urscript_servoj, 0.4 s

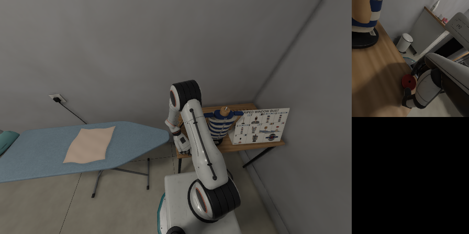R joints -13 50 110 -30 66 156, 416 21 11, 0 -1 -100, -87 -50 1, 30, tips 23 31 159, 23 101 158, 10 63 91, -14 58 81, -31 58 73. Torso joints 578. Base. Camera 18 147 920, 64 -8 -76, -13 -99 0
servoj([-0.2283, 0.8776, 1.9188, -0.5314, 1.1542, 2.7146])
rq_move(199)
set_thumb([0.023, 0.031, 0.159])
set_index([0.023, 0.101, 0.158])
set_middle([0.010, 0.063, 0.091])
set_ring([-0.014, 0.058, 0.081])
set_little([-0.031, 0.058, 0.073])
set_torso([0.578])
set_base([0.000, 0.000, 0.0000])

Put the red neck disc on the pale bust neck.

servoj([-0.2246, 0.7879, 1.9590, -0.5448, 1.2106, 2.6764])
rq_move(226)
set_thumb([0.023, 0.035, 0.157])
set_index([0.024, 0.097, 0.156])
set_middle([0.009, 0.064, 0.089])
set_ring([-0.015, 0.060, 0.079])
set_little([-0.030, 0.059, 0.072])
